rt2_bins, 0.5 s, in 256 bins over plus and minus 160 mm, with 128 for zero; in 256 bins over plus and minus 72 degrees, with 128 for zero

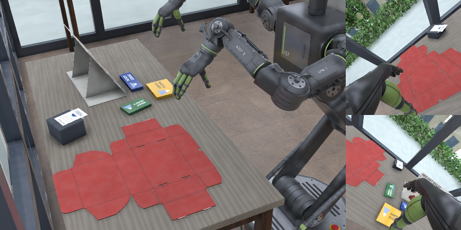R 442 -385 331, 0 0 -100, 100 0 0, 96, tips 15 -12 123, 21 106 124, 4 106 125, -13 107 122, -28 104 102. L 535 49 293, 0 0 -100, -100 0 0, 96, tips 15 12 123, 21 -106 124, 4 -106 125, -13 -107 122, -28 -104 102. Base. Camera 1004 1180 975, -28 -80 -54, -93 37 -7

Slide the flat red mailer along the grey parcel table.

0 130 127 127 128 128 128 0 128 128 128 128 128 128 128 128 128 128 128 128 128 128 128 129 127 127 128 128 128 0 128 128 128 128 128 128 128 128 128 128 128 128 128 128 128 106 136 128
